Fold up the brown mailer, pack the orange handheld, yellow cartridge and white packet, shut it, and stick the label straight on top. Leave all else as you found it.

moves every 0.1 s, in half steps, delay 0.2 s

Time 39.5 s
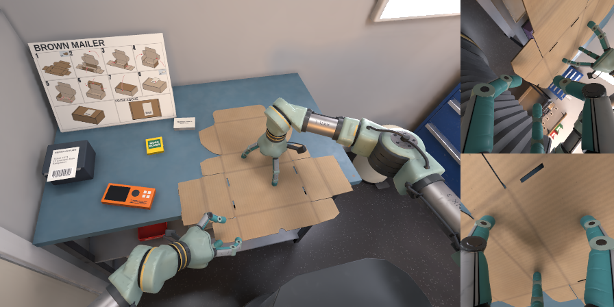C554 R539681376499600503428502431142t500418647i572542646m429541647e601613339 L504669307565559548473459587060t500538646i533482646m467481646e428623222

Ri498499501
hold
Ri498499501
hold
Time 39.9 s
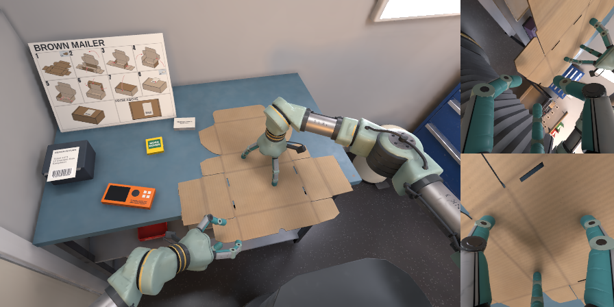C554 R539681376499600502428501431142t500418647i572541646m429541647e600614338 L504670306566559547474459587060t500538646i533482646m467481646e428622221

hold
Ri498499502 L503498500
Ri497499502
hold
L504498499
hold
Ri497498501
hold
L504500499
L516512495
R503508500 L535530493
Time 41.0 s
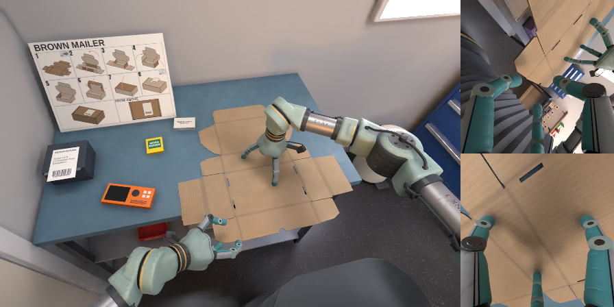C554 R539681375500600501428501431142t500418647i571541647m429541647e600614338 L505670306566559547474459587060t500538646i533482646m467481646e428623221

L564552498
L588566512
Ri496498502 L605558540e541618588
L608536563500498500500
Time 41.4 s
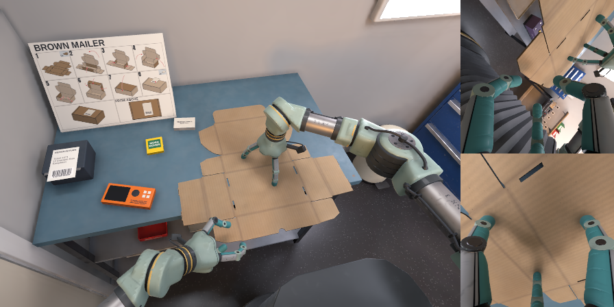C554 R539681376500600501428501431142t500418647i572541646m429541647e599614338 L509674306566559547474459587060t500538646i533482646m467481646e428627223

L595498566
Ri495498502 L575462553
L545426538495492507500
R503506498506500501500 L522404531491486512500
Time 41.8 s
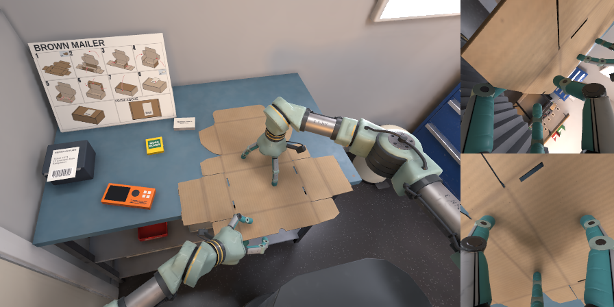C554 R539681376500600501428500431142t500418647i572541646m429541647e599614338 L526682314566558547473460588060t500538646i533482646m467481646e436646238

L506402546485478520500
Ri494498502 L496414569481474525500e525442633
L489438590477470526500i497503500e537436638
L485460604475468527500i494506500e541432630
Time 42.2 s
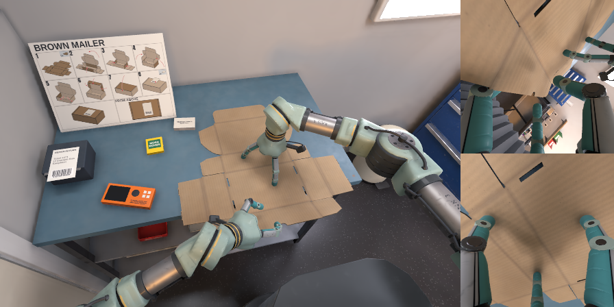C554 R539681375500600501428500431142t500418647i572541646m429541647e599614338 L531670320560564549469462587062t500538646i535479646m467481646e440647253

L485486598477470523500i491510499e545450607
Ri498499501 L487504587480474520500i489511499
Ri499500501 L489518570484480515500i489512498
L489520557489484511500i490513498
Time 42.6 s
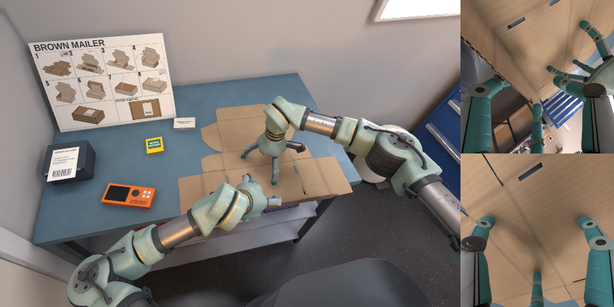C554 R539681376500600501428500431142t500418647i569540647m429541647e599614338 L529663333544576548460469586066t500538646i539474647m467481646e446637274

Ri500500501 L492516539493490508500i491513498
L496506521i493512498
Ri501500500 L498488507
L498466501i499507499
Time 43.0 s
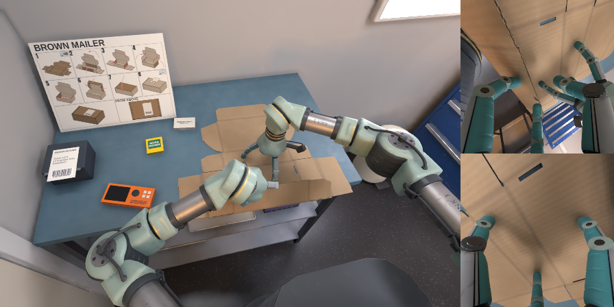C554 R539681376500600501428500431142t500418647i568540647m429541647e599614338 L526666345531584544452474584059t500538646i530480646m467481646e452634283

Ri502500500 L500440500500498500500i502504500
L501422502496494501500i503502500
Ri502501499 L501434502488486501500i504500501
R505506496i502501499 L502456503482476504500i504494501
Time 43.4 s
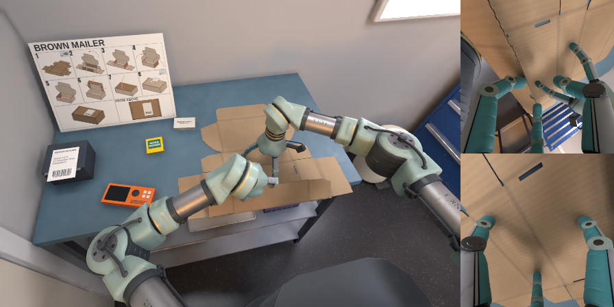C554 R539681376500600501428500431142t500418647i569540648m429541647e599613338 L526663346530585544452474583055t500538646i527486645m467481646e452631284

R505490496 L501482502478468504500i504493501
R505470496i503501499 L502494503477464506500
R503450498 L501500504474462505500
R503442498i501500499 L504502505472460507500
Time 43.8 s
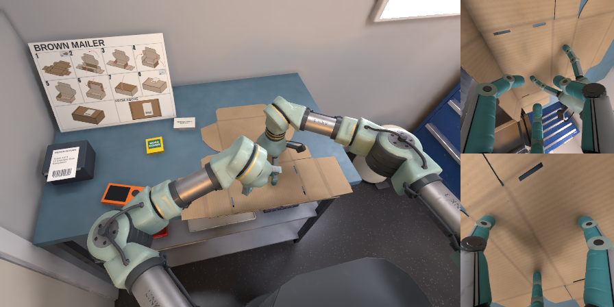C554 R539681376500600501428500431142t500418647i570541647m429541647e599613338 L526654347525588541444479580057t500538646i531485646m467481646e455623290

R503454498 L502506506469456506500
Ri499500500 L502508506467452506500
L501506504471458505500
R502496499 L502504503478468504500
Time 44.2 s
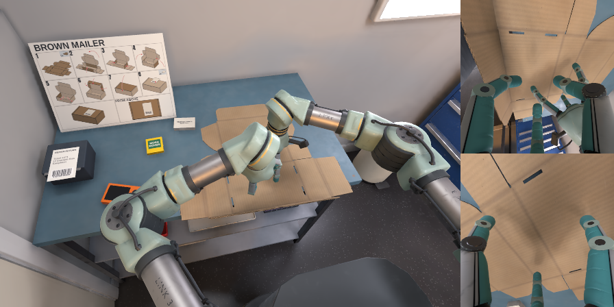C554 R539674376499600503428502431142t500418647i572541646m429541647e601608339 L525654347514594531428488568060t500538646i533482646m467481646e460618296

L501500502487482503500
hold
L500498497
hold
